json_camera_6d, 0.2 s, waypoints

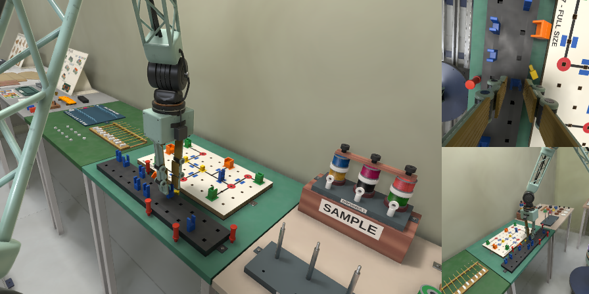R -158 113 851, -7 90 43, 67 -28 69, 34. Base. Camera 530, 7 -90 -43
{"arm": {"position": [-0.158, 0.113, 0.851], "rotation": [-0.737, -0.337, 0.586, 0.672, -0.277, 0.686], "gripper": 0.034}, "base": [0.000, 0.000, 0.000]}

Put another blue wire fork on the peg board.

{"arm": {"position": [-0.158, 0.113, 0.851], "rotation": [-0.738, -0.333, 0.586, 0.671, -0.275, 0.689], "gripper": 0.011}, "base": [0.000, 0.000, 0.000]}
